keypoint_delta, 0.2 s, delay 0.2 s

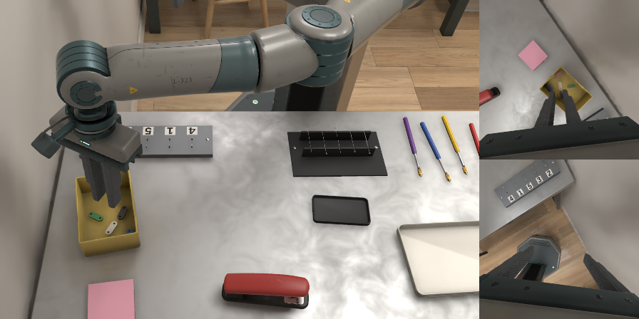R -152 660 948, 0 100 0, -81 0 59, 128. L -186 736 469, -3 100 -8, -91 1 42, 20. Camera 846, 4 80 60, 100 -5 0

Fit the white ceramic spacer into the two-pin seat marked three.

R500500500 L492531496497499498497499498
